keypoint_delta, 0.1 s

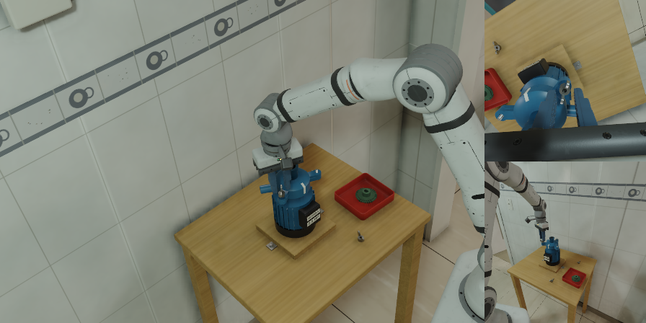R -17 980 1024, 0 100 0, -95 0 -31, 23. Base. Camera 1210, -7 65 75, 99 11 0

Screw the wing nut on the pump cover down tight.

R480493501478500492522500507
